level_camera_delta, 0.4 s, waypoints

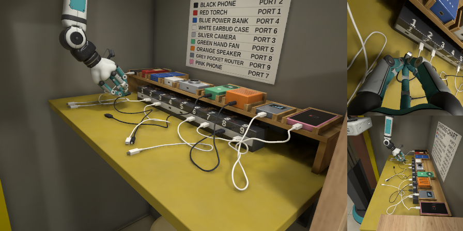R -184 237 905, 56 75 33, 32 18 -93, 7, tips 0 -11 146, 8 -2 145, 7 10 146, -6 9 146, -11 -5 146. Base. Camera 300, 2 34 94, 100 -5 0

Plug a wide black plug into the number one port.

R524521543497492491493t500504498i498500499m498497498r502496498l503503498 B500500500
